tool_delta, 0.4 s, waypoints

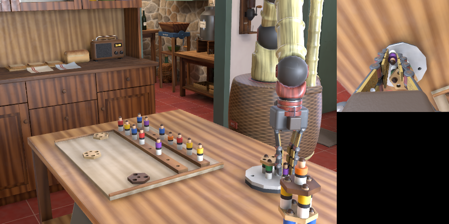R 323 472 1046, 0 100 0, -99 0 -11, 18. Base. Camera 537, 0 28 96, 100 2 0

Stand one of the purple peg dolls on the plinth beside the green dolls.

R500500500501500500510 B501500500
